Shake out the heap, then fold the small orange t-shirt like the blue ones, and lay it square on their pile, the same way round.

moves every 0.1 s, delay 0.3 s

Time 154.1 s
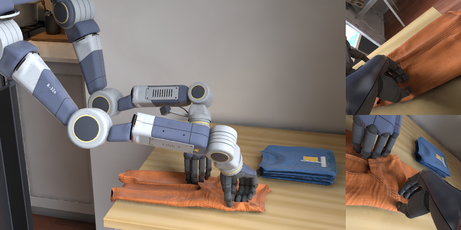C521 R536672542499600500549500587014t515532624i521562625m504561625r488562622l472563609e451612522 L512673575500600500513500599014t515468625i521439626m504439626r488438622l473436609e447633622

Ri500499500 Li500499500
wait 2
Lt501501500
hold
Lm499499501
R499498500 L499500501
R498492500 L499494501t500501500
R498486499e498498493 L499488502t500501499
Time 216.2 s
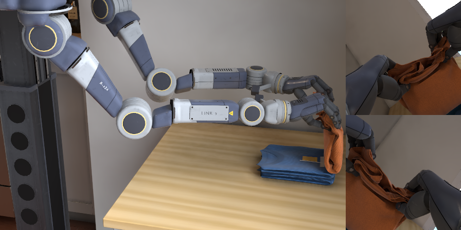C521 R606631572577564505564423504005t514530624i521550625m501550627r487548622l472549610e473621559 L609631602563564457447576536002t518460623i521441626m504444625r487448622l473447609e488621627

R493504501500500499500 L495504502499500499500
R489503502 L491504502
R486504503500500499500 L488504503500500499500
R483503504 L486503504499500499500
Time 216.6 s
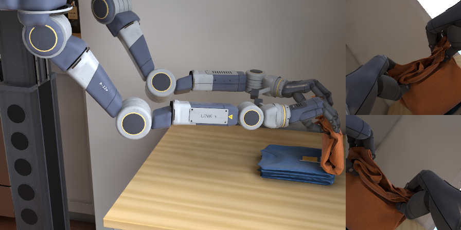C521 R606634572577564505564423504005t514530624i521550625m501550627r487548622l472549610e473621560 L609634602564564457447577536002t518460623i521441626m504444625r487448622l473447609e488621628

R481504505500500499500 L485504504499500499500
R482505505500500498500 L485505504
R483506504 L485506504499500499500
R483508505500500499500 L486509504
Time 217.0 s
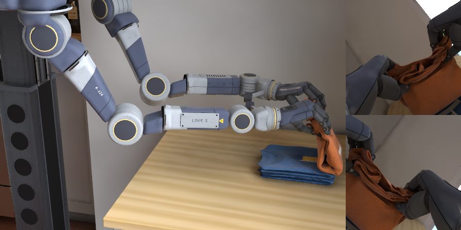C521 R600636573578563505563422504005t514530624i521550625m501550627r487548622l472549610e467626561 L604636603565562456448578535002t518460623i521441626m504444625r487448622l473447609e484624628

R483511505500500498500 L486511505500500499500e490505501
R483514505 L485513505499500498500
R483514505500500499500 L485515504
R485513504500500498500 L487514503499500499500
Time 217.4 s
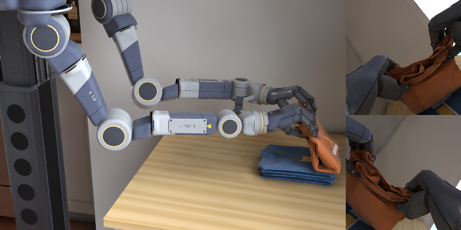C521 R592639576579561505561421504005t514530624i521550625m501550627r487548622l472549610e460630563 L598640605565561456449579534002t518460623i521441626m504444625r487448622l473447609e477628630

R488510503 L490511503
R493506502 L494506502
hold
hold
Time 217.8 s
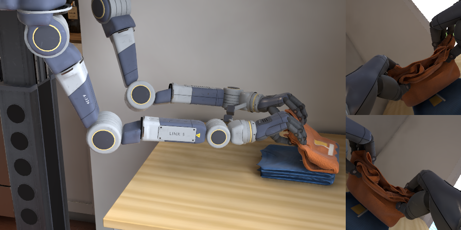C521 R586645577581559505559419504005t514530624i521550625m501550627r487548622l472549610e453633566 L592646607567559455451581533002t518460623i521441626m504444625r487448622l473447609e472631631

hold
L499499500500500499500
hold
hold
hold
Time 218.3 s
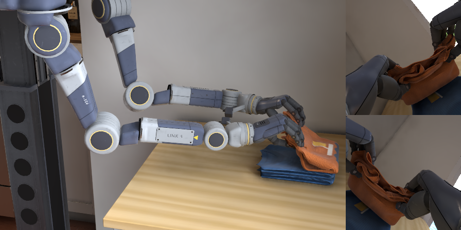C521 R585646578581559505559419504005t514530624i521550626m501550627r487548622l472549610e451634566 L592647607567559455451581533002t518460623i521441626m504444625r487448622l473447609e471632632

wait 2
R495502501 L496502501
R491505502500500499500 L492505502
R489507504 L489507503
R488507504 L489507503499500499500
R488509503500500499500 L490509503
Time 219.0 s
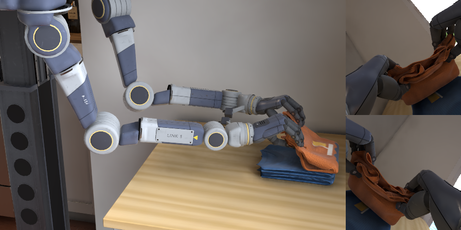C521 R584647578581559505559419504005t514530624i521550626m501550627r487548622l472549610e451634566 L591647607567559455452581533002t518460623i521441626m504444625r487448622l473447609e470632632

R490509502 L491510502
R492510502 L493510501
R494510502500500499500 L494511502499500499500
R494511502 L495512501
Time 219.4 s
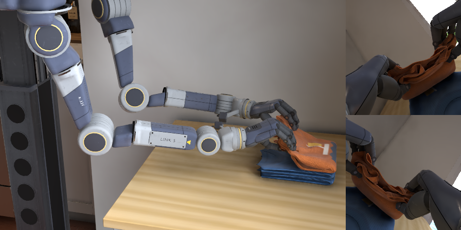C521 R580650579581558505558419504005t514530624i521550626m501550627r487548623l472549610e446636567 L587651608568558454452582532002t518460623i521441626m504444625r487448622l473447609e466634634

R495512501 L495512501
R495512501501500499500 L496511501
R496511501 L496511501
R496509500 L497510500500500499500
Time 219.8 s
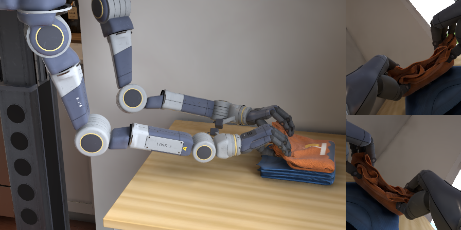C521 R577655580582557505557418504005t514530624i521550626m501550627r487548623l472549610e444636568 L585656609568557454453582532002t518460623i521441626m504444625r487448622l473447609e465634635

R497507500 L498508500
hold
hold
R499502500 L499500500
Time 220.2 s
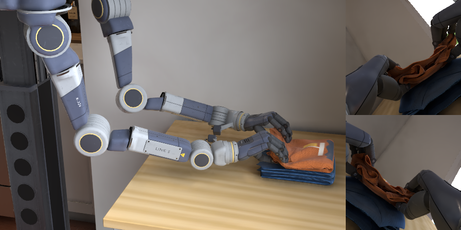C521 R575660581583556506556417503005t514530624i521550625m501550627r487548623l472549610e444636568 L583662609569556454454583532002t518460623i521441626m504444625r487448622l473447609e465634635

hold
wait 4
R499500500i498482492m503489494 L500499500
R500499500t503522493i500490496m503496496r500504500l499505500 L500497499t499485494i500511496m500502499r500496500l499496500
R500498500t501507498i500506500m502508499r500511500l499512500 L501495498t498501499i500500498m500495500r500493499l499492500
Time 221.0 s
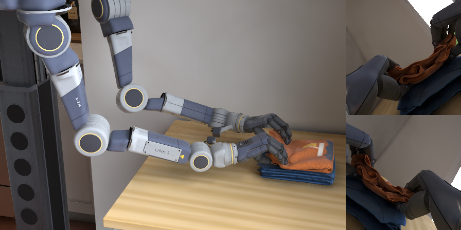C521 R575661581583556506556417503004t514531624i521550626m501550627r487548623l472549610e444636568 L583663609569556454454583532002t518460623i521441626m504444625r487448622l473447609e465634635

R500497500t500498500i499515501m502511498r500513500l499520501 L501495498t497512501i500493499m500491500r500488500l499487500
R500496500500500499500t500496500i499516499m501513498r501514499l501514500 L501494499t497513502i500493500m500491501r500492499l500490500
R500496500t500494501i499514498m501512499r501507499 L501494498t498513502i500493501m500494501r500493500l500493500
Ri499506499m501506500r500505499l501502499 L500495498t499505500i500498500m500498500r500496500
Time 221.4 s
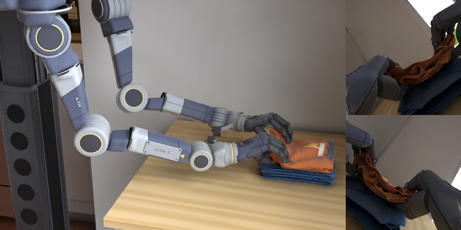C521 R575661581582556506556417503008t515532624i522554626m503556626r487556623l471557610e444636568 L584662609569556454454583532006t517462623i521440625m504440625r487443621l472441609e465634635

R499497500t500499500i500501500m500501500r500502500 L499497499t500502500l500498500
R499498500t500501500i500498501 Li500501500
Rm500499500 Lt500499500
R497500500t500505499i500501500r500497500l500497500 L497499501
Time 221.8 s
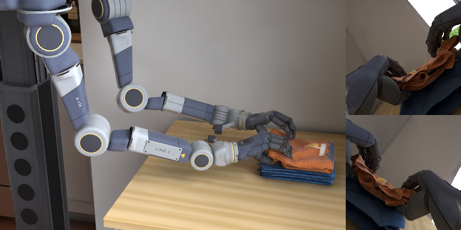C521 R576660581583556506556417504027t515526624i521569625m504568625r488565621l472568609e444636568 L584660608569556454454583532026t515474625i521433625m504433625r487434621l472432609e466634634

R494499500t501509498i500498499m500499500r500496500l500496500 L495499503
R489499500 L491499505t500499500
R486498501t500504500i500499500 L488499507
R483499501 L485499508
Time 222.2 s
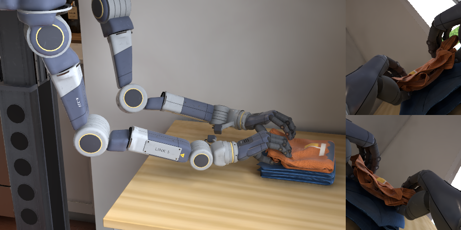C521 R575660580583556506556417503023t515529624i521567625m504567625r488565622l472567609e444637568 L584660609569556454454583532025t515474624i521434625m504433625r487433622l472431609e465634635

R482499500t500499500r500499500 L484499509
R482499501t500499500m500499500r500498500l500498500 L483499508
R482498502 L483499507
R482498502499500502500t500499500 L483498508500500501500
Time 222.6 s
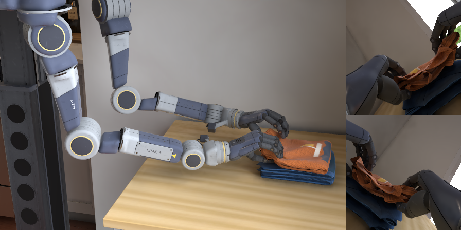C521 R569660581583556506556417503017t515534624i521566625m504566625r488563622l472565609e438638567 L578659612569556454454583532024t515473624i521434625m504433625r487433622l472431609e460636638

R482498502499500503500 L482498507501500502500
R481497503500500503500t500499500 L480498507502500503500
R480496504500501503500 L479496508502500503500
R480496505500500503500 L480495508502500502500
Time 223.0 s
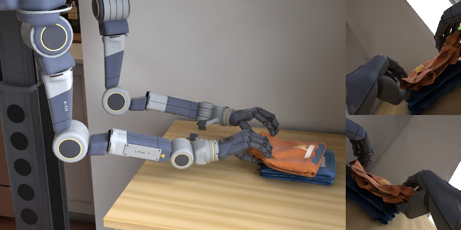C521 R562659581582557506557418504018t515533623i521566625m504565625r488561622l472563609e430639565 L572659615568557454453582532024t515473624i521434625m504433625r487433622l472431609e452639645

R481496504500500503500i500501500 L481496506502500502500
R484497502500501503500t500499500 L484497505502500503500
R488498502500500503500 L487498504502500503500
R493498500 L492499501
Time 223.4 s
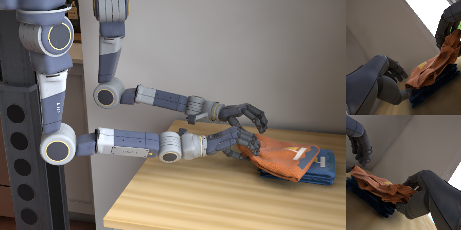C521 R554658583579561505560420504019t515532624i521566625m504565625r488561622l472563609e422640562 L564658618566561456450579534024t515473624i521434625m504433625r487433622l472431609e444640667

R497499500500500501500m500501500
hold
hold
L499499500
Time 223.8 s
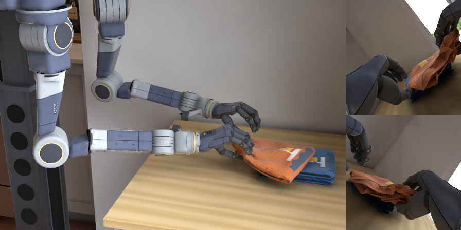C521 R549657583577564505564423504021t515530624i521567625m504565625r488561622l472563609e418640558 L558657620563564457447576536024t515473624i521434625m504433625r487433622l472431609e441637678

hold
Rt500501500i500499500m500499500
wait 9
Le498502491
Le496503485
Le497502486
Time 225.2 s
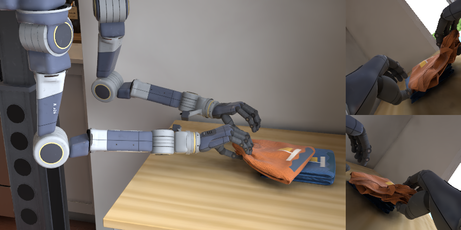C521 R549657584577564505564423504020t515531624i521567625m504565625r488561622l472563609e418640558 L558657620564564457447577536024t515473624i521434625m504433625r487433622l472431609e441637678

Le497502488
Le498502489
Le498501490
hold
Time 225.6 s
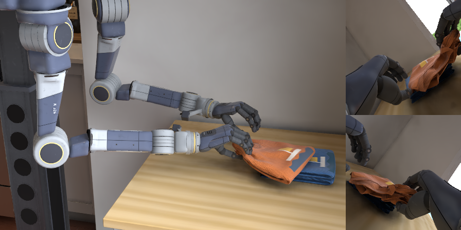C521 R549657584577564505564423504020t515531624i521567625m504565625r488561622l472563609e418640558 L558657620564564457447577536024t515473624i521434625m504433625r487433622l472431609e440638674

Rt500506499i500497499m500499500 L498500501500501500500t500508500i500491500m500492500r500491500l500492500e499501492
Rt501516496i500492498m500496499 L495500502500503500500t500517500i500483500m500483500r500485500l500483500e498501493
Rt502525491i500487496m500494498 L494500504499504500500t500521500i500479500m500484501r500480500l499480499
Rt503523490i499488496m500493498 L492501504499504499500m500485500l500486499
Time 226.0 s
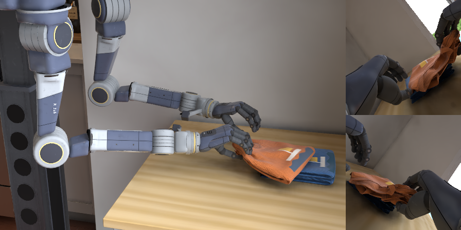C521 R549657584577564505564423504020t515531624i521567625m504565625r488561622l472563609e418640558 L558657620564564457447577536024t515473624i521434625m504433625r487433622l472431609e439638670

Rt503520491i499488496r500499500l500499500 L492502505500504499500r500492500
R499499499t503520491m501493498r500498500 L492502505500504500500
Rl500498500 L494502505500504500500
Rt503521490i500487496r500498500 L495502503500504499500
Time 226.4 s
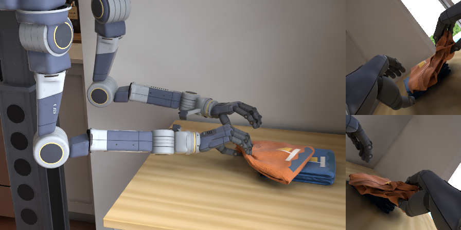C521 R549657584577564505564423504007t515541622i521562624m504563624r488561622l472563609e418640558 L556658621562563453449577538064t515493625i521413626m504415626r487413622l472410609e438639669

L497503502499504499500
Rm500493497 L498503500499503500500
Rr500498499l500499500 L500503499500503500500
Ri499486496 L500503498500503500500
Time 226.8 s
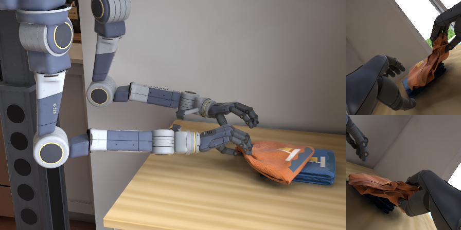C521 R549657583577564505564423504006t515541622i521562624m504562625r488560622l472561609e418640558 L554659623559563450452578541070t515496625i521411625m504410625r487411622l473410609e437639668

R500499500 L500504497500503500500
Rt503522490m500493498 L501504497500503499500
R499500500m500492498r500498500 L502503496499503499500
Ri499486495l500499500 L502504496499503500500
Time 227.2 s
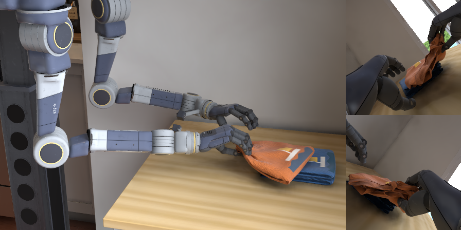C521 R549657583577564505564423504006t515541622i521562625m504562624r487559622l472560609e418640558 L553660623557563446455578543070t515496625i521411625m504410625r487411622l473410609e439639666

Rt503523489 L502503496500503500500
Ri499485495m501492497r500498500 L502502496500504500500
L502502495
L504501493
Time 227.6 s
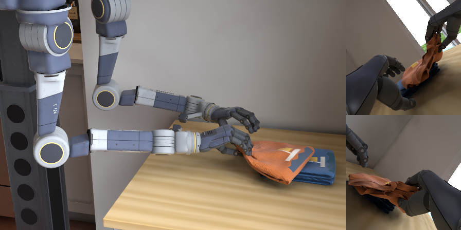C521 R549657583577564505564423504006t515540622i521562625m504561625r487558622l472560609e418640558 L554662621554562443457579544070t515496625i521411625m504410625r487411622l473410609e443640662

Rm500492497l500499500 L506500491
Rt503524489 L509500489
L510500488
Rr500498499 L511500487
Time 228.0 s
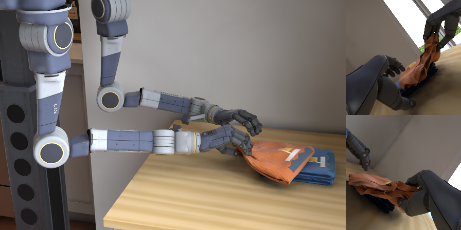C521 R549657583577564505564423504006t515540622i520562625m505561625r487558622l472559609e418640558 L556664619552562441459579546070t515496625i521411625m504410625r487411622l473410609e446640658

L511500487
L511500488
L509499489
L507499491
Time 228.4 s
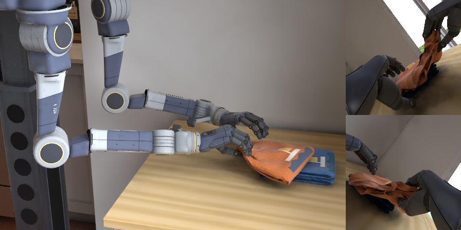C521 R549657583577564505564423504006t515540623i520562625m504561625r487558622l472558609e418640558 L560664614552562441459579546070t515496625i521411625m504410625r487411622l473410609e451640653

L504500494
L501499498
hold
L499499500
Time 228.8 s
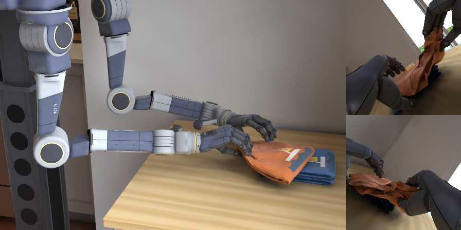C521 R549657583577564505564423504006t515540623i520562625m504561625r487557622l472558609e418640558 L565664608552562441459579546070t515496625i521411625m504410625r487411622l473410609e456639649

R499499500
L499499500t500495500i500505500m500505500r500505500l500504500
L499497500l500504500
L499495501i500505500m500505500l500502500
L498494501t500497500i500501500m500501500r500505500l499502499
L498493501t501490500i500504500m500502500r500505500l499501498
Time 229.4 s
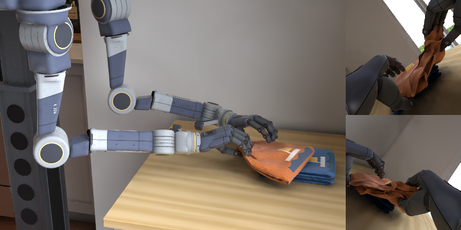C521 R549657583577564505564423504006t515540623i520562625m504561625r487557622l472558609e418640558 L566664608552562441459579546068t515495625i521412625m504411625r487412622l473412609e456639649

L498493500t500498500i500502500m500501500l499500498
L498494500t500501500i501500500r500498500l500496499
L498495500t499504500i500498500
L499495500t500499500i500501500r500503500l500504500
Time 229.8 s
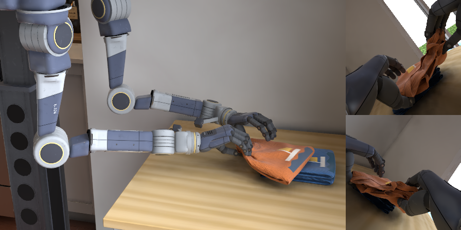C521 R549657583577564505564423504006t515540623i520562625m504561625r487557622l472558609e418640558 L566662608552562441459579546057t515488625i521417625m504416625r487419622l473418610e455639649

L500495499t500490499i500505500m500502500r500505500
L501496498t500497500i500503500m500503500r500503500l500503500
L502497497t500493500i500504500m500503500r500503500l500503500
L502497496t501485498i500509499m500506499r500504500l500504500
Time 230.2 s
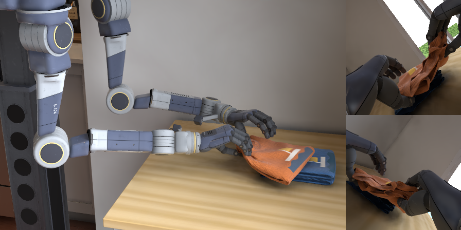C521 R549657583577564505564423504006t515540623i520562625m504561625r487557622l472558609e418640558 L565660608552562441459579546057t515489625i521417625m504417625r487418622l473416609e455639650

L502498497t501481496i500511498m500507499
L501498498t500506500i500498500m500501500r500497500l500497500
Li500493501r500496500
hold
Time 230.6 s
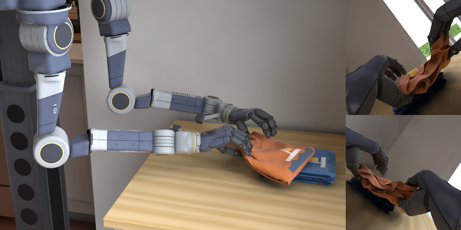C521 R549657583577564505564423504006t515540623i520562625m504561625r487557622l472558609e418640558 L567658607552562441459579546041t515479624i521424625m504421625r487424622l473422609e456639649

hold
hold
hold
hold
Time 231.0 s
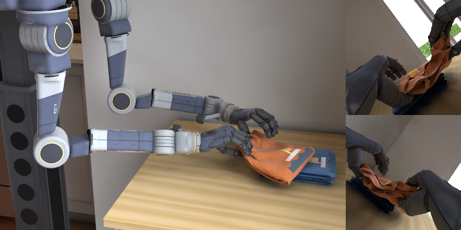C521 R549657583577564505564423504006t515540623i520562625m504561625r487557622l472558609e418640558 L567658606552562441459579546046t515483624i521422625m504422625r487421622l473419609e456639649

L499500500t500498500i500503500m500502500r500503500l500503500
L499501500t500495500i500505500m500504500r500505500l500505500
L498501501i500505500m500504500r500505500l500505500
L498501501t500496500i500505500m500504500r500506500l500505500
L498501501t500497500i500505500m500504500r500506500l500505500
L498501501t500497500i500505500m500504500r500506500l500505500
